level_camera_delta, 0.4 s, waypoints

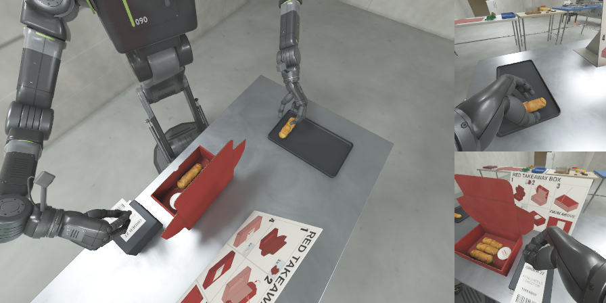R -269 575 124, 34 82 46, 81 0 -59, 0, tips 15 41 124, 24 50 125, 6 50 125, -10 41 61, -22 40 55. L 238 674 524, -33 84 -43, -79 0 61, 39, tips 15 -20 125, 24 -74 125, 6 -74 125, -10 -40 66, -22 -39 59. Base. Camera 747, 0 87 48, 100 0 0

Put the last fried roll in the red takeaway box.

R500500500t500504499i499498499m500498499r500500501l500500500 L537509516498499502500t500500500i500500500m500499500r500500500l501500499 B500500500
